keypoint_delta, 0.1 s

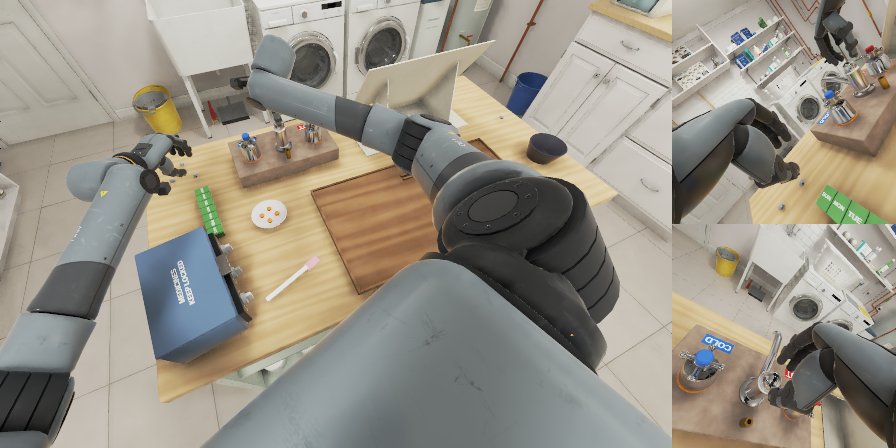R -164 469 678, -1 100 0, -20 0 98, 36, tips 17 20 123, 26 73 125, 6 73 125, -13 40 67. L -389 487 510, 4 89 46, -8 47 -88, 32, tips 17 -23 124, 26 -71 125, 6 -71 124, -15 -71 121. Base. Head -40 57. Camera 635, 0 83 55, 100 0 0

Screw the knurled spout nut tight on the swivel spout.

R500502500503500506497501495t500500500i500500500m500500500r500501500 L500500500500502496501498504t500500500i500500500m500501500r500500500 B500500500
